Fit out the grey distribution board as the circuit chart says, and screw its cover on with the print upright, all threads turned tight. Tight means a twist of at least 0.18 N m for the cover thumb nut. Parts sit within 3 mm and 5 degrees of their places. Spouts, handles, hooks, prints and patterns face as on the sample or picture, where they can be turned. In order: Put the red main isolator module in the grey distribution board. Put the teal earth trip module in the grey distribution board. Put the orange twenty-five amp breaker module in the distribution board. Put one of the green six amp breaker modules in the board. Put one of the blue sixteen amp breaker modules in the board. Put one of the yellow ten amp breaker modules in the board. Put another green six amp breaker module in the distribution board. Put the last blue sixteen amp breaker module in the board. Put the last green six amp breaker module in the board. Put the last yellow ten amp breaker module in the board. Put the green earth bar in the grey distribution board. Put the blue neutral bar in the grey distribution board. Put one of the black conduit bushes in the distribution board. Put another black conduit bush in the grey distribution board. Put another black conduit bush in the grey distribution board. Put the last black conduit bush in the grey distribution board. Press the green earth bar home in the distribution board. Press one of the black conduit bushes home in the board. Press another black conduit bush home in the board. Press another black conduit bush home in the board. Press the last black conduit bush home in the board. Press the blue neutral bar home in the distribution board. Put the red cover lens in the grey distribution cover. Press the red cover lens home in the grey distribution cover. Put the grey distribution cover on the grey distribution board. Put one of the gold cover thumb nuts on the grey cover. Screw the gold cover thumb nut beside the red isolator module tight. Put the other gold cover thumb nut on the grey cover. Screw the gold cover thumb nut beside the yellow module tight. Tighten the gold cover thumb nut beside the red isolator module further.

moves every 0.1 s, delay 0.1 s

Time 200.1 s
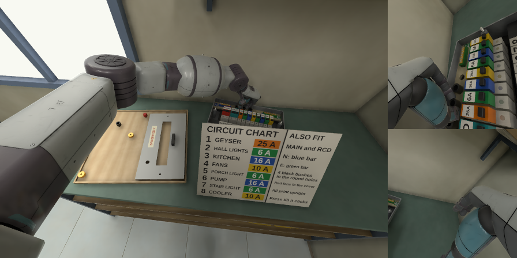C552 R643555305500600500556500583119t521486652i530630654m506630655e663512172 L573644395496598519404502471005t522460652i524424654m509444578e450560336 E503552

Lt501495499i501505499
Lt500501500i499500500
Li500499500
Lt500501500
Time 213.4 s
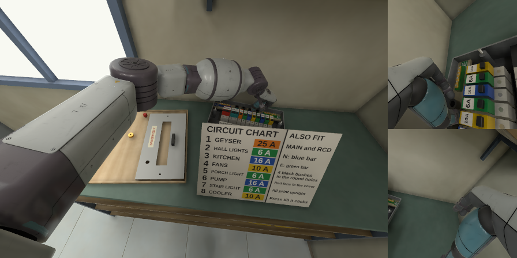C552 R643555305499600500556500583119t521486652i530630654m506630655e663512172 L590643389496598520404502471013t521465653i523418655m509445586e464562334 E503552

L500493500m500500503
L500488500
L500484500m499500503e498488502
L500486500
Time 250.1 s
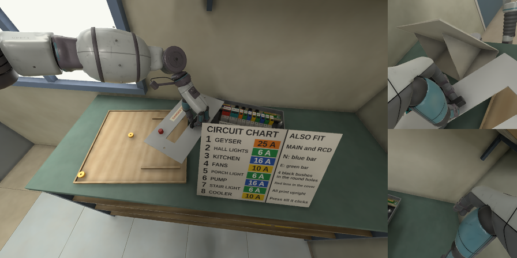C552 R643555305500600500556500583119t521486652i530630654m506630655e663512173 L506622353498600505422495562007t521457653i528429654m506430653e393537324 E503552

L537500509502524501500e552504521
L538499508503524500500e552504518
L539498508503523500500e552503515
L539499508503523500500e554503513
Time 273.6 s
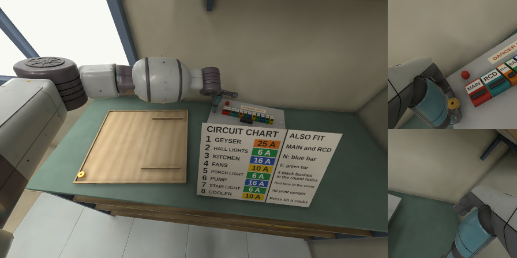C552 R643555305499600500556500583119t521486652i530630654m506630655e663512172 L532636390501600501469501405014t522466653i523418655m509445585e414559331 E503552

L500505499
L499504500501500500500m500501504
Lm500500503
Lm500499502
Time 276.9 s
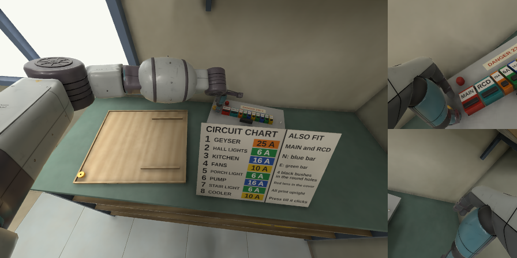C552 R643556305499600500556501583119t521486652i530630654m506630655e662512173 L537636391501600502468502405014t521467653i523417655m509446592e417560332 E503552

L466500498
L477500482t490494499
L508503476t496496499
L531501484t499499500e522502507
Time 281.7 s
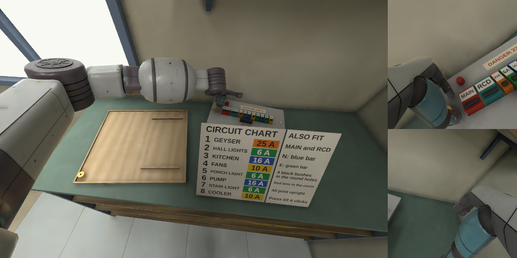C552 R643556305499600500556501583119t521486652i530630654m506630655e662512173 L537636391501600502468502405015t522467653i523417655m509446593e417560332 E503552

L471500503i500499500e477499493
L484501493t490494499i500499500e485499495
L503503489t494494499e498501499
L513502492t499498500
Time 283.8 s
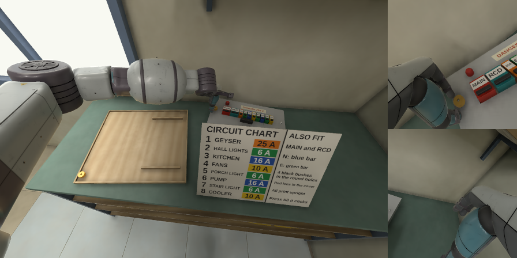C552 R643555305499600500556500583119t521486652i530630654m506630655e663512172 L528636390502600502468503405014t522467653i523417655m509446593e410560330 E503552

L531500489e524500508
L532501504i501505499e529501509
L517502521i501508499e521500506
L490500524i500502500e498497500
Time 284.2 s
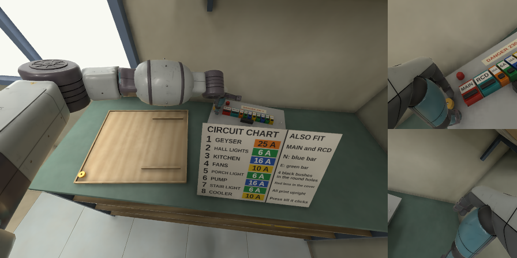C552 R643555305500600500556500583119t521486652i530630654m506630655e663512173 L536636387502600502469503405015t522467653i523415655m509446593e417561332 E503552

L469499515e477496494
L467500496e471499491
L480500481t490493499e477500492
L510501477t496496499e501502500
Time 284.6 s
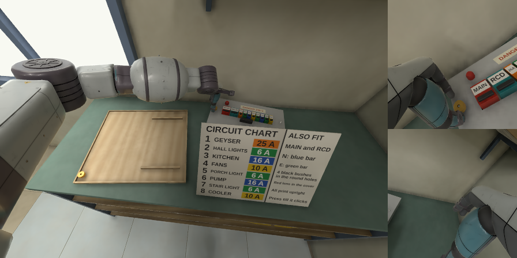C552 R643555305499600500556500583119t521486652i530630654m506630655e663512173 L529636392502600502469503405017t524470654i523417655m509446593e411560330 E503552

L531501485t500499500e522504507
L533501504e528502509
L519502519i501508499e522500507
L490499524i500502500e498497500
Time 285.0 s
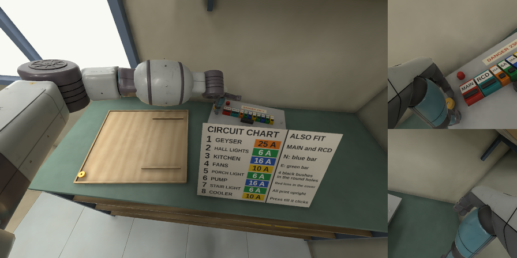C552 R643555305500600500556500583119t521486652i530630654m506630655e663512173 L536636387502600502469503405015t521467653i523416655m509446593e416561331 E503552

L468499515e478497494
L467500496e471498491
L479502481e477500492
L509502478t494496499e500503499
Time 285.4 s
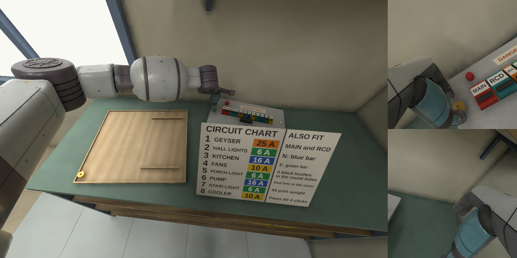C552 R643555305499600500556500583119t521486652i530630654m506630655e663512173 L529635392502600502469503405017t525470654i523417655m509446593e411559331 E503552

L531501486t499499500e522504507
L534500503e529502509
L519502519i501507499e521500506
L490498524e498496500
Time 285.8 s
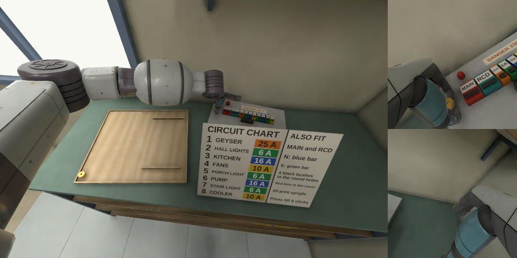C552 R643555305500600500556501583119t521486652i530630654m506630655e663512172 L536636387502600502469503405015t521467653i523416655m509446593e416561331 E503552

L469500515e478497494
L471500502
L485502492t490496499i500499500
L503503490t492495498
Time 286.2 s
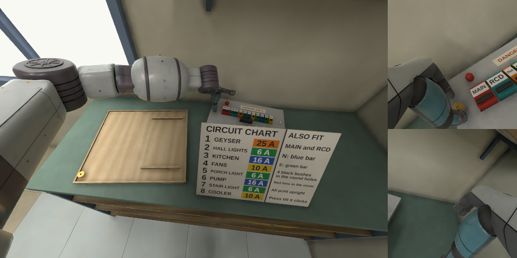C552 R643555305499600500556500583119t521486652i530630654m506630655e663512173 L530635393502600502469503405019t527471654i523418655m509446593e413560331 E503552

L513501493t498499500
L511499497
hold
Lt501500500
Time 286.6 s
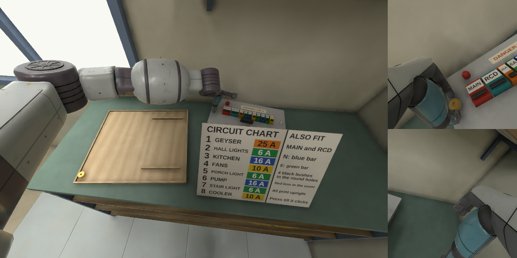C552 R643555305499600500556501583119t521486652i530630654m506630655e663512172 L532636389502600502468503405015t520467653i523417655m509446593e413561330 E503552

hold
hold
hold
L501497500
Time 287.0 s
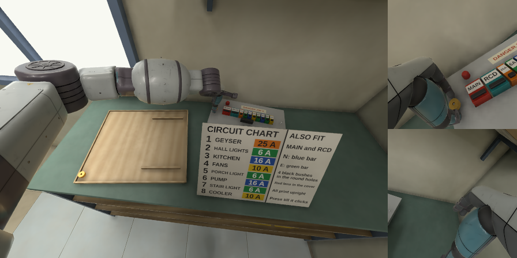C552 R643555305500600500556500583119t521486652i530630654m506630655e664512172 L533636390502600502468503405015t521467653i523417655m509446593e414561331 E503552

L500493500
L499488500e498491501
L499485500e498489501
L500487500e499491501
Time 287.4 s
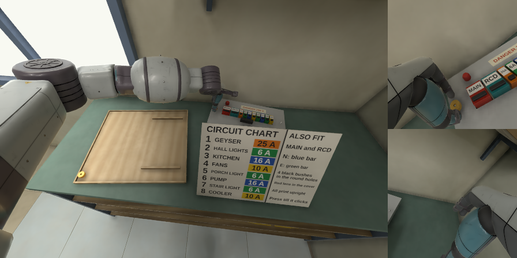C552 R643555305499600500556500583119t521486652i530630654m506630655e663512172 L532633389502600502468503405015t521467653i523417655m509446593e413559331 E503552

L501492499
L501496499
L500496500
hold
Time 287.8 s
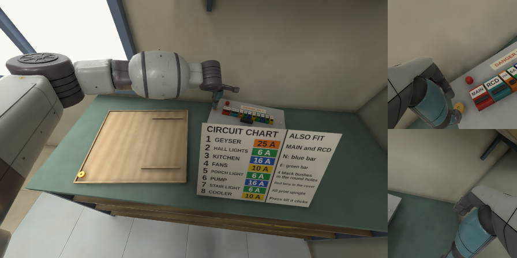C552 R643555305499600500556500583119t521486652i530630654m506630655e663512173 L532629389502600502468503405015t521467653i523417655m509446593e413556331 E503552

L500499500
hold
hold
L499499498t500503500i499497500
L497498494t500507500i499494500
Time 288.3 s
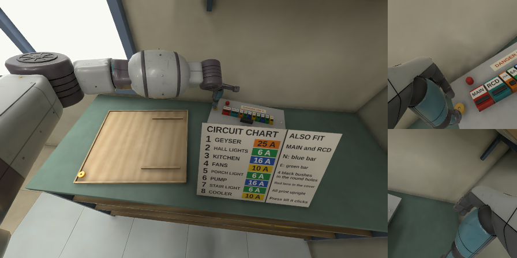C552 R643555305500600500556500583119t521486652i530630654m506630655e663512172 L532628389502600502468503405015t521467653i523417655m509446593e413556331 E503552

L490498484t500509500i499491500
L481499473t500507500
L464500467e461497485
L449500466t500502500e448494477
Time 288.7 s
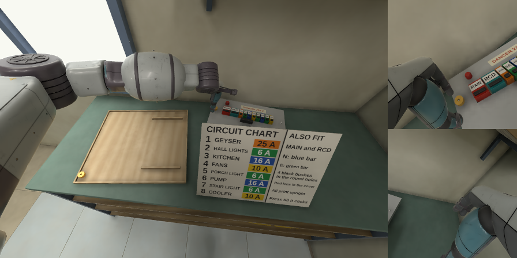C552 R643556305499600500556501583119t521486652i530630654m506630655e663512172 L528628383502600503468503405027t521475653i522408655m509446593e407557329 E503552

L438500471e441495470
L434500477499499500500e440494465
L432501480e441493460
L431499482e443490455
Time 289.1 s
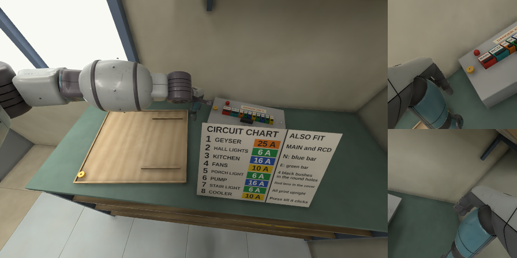C552 R643555305499600500555500583119t521486652i530630654m506630655e663512172 L503628371502600503469504405030t521477653i522407655m509446593e382554317 E503552

L430500482499499501500e445491451
L431500481e448492447
L432501478e452491443
L433500477499499500500e455491438
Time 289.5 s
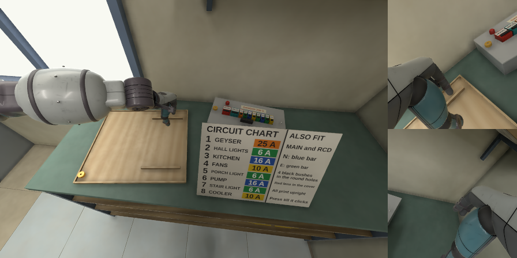C552 R643555305499600500556500583119t521486652i530630654m506630655e663512172 L473627363501600503470503405030t521477653i522407655m509446593e358551296 E503552

L434500474e460490435
L436500472499499501500e464489433
L437500468e469490429
L439501465499499500500e474491425
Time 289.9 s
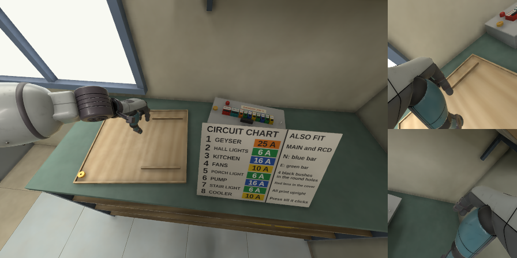C552 R643555305499600500556500583119t521486652i530630654m506630655e663512172 L444627352501600503471503404030t521477653i522407655m509446593e339546268 E503552

L441501463499499500500
L442500460
L444501457
L447500454499499500500e497488419
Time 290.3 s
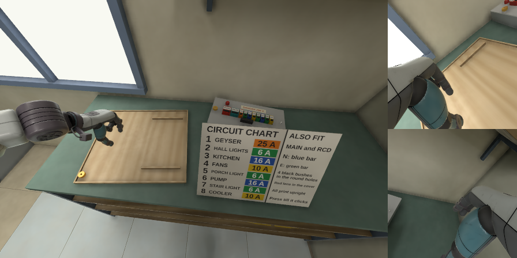C552 R643555305499600500556500583119t521486652i530630654m506630655e663512172 L418628337501600502472503404030t521477653i522407655m509446593e329542235 E503552

L450503451e503488419
L452507449e509485423
L455516449e512480433
L459525450e514480447
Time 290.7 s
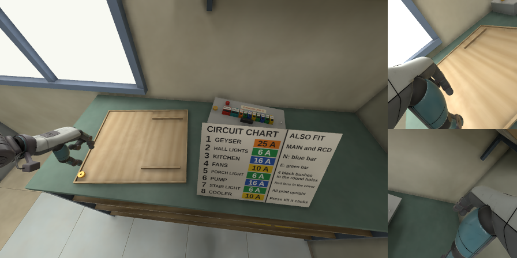C552 R643555305499600500556500583119t521486652i530630654m506630655e663512172 L395629316501600502473503404030t521477653i522407655m509446593e329536199 E503552

L467528457e512483462
L475525467e509487476
L485518481
L493510491
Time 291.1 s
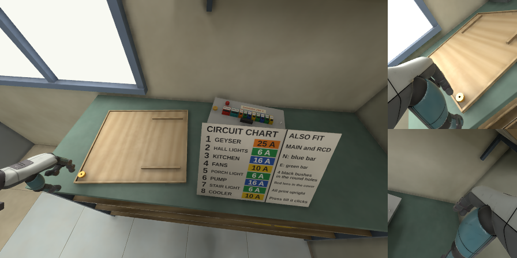C552 R643555305499600500556500583119t521486652i530630654m506630655e663512173 L380639298501600502473503404030t521477653i522407655m509446593e333529181 E503552

L499504497
hold
hold
hold
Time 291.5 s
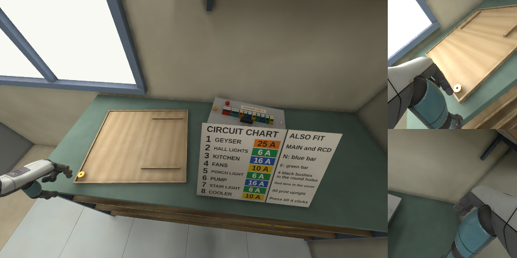C552 R643555305499600500556500583119t521486652i530630654m506630655e663512172 L378642295501600502473502404030t521477653i522407655m509446593e334528180 E503552

hold
hold
L499500501
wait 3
L500504499
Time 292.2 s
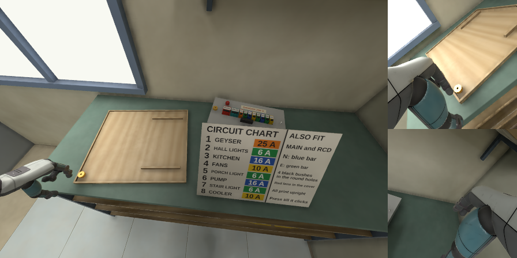C552 R643555305500600500556500583119t521486652i530630654m506630655e663512172 L378642295501600502473502404030t521477653i522407655m509446593e334528180 E503552

L500509499
L500513500499499500500
L499513500
L499510500
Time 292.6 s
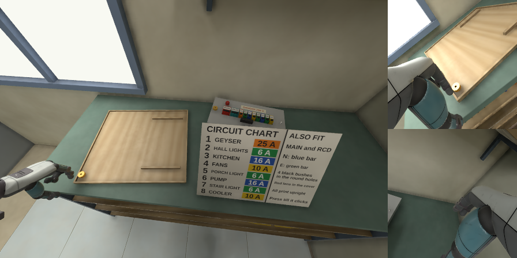C552 R643555305499600500556500583119t521486652i530630654m506630655e663512173 L378645295501600501474501404030t521477653i522407655m509446593e333530181 E503552

L500506500
L503503502
L505501504
L507500507
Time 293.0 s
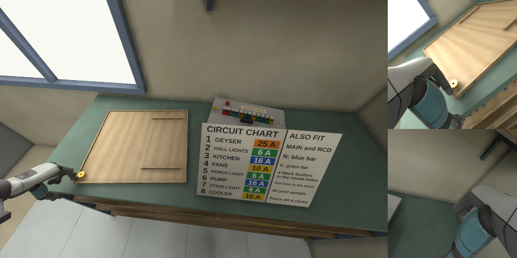C552 R643555305499600500556500583119t521486652i530630654m506630655e663512172 L378648295501600501474501403030t521477653i522407655m509446593e333532183 E503552

L508499509
L509499509
L509500509e498512506
L507500507e498508504
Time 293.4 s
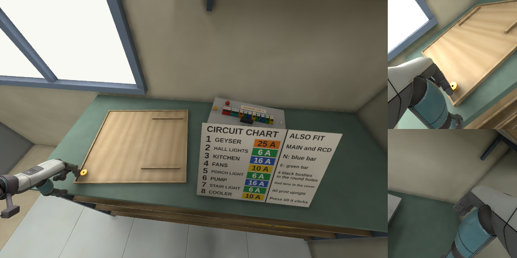C552 R643555305500600500556500583119t521486652i530630654m506630655e663512172 L382648299501600501474501403029t521477653i522408655m509446593e332534186 E503552

hold
L500495499
L498489498
L498487497
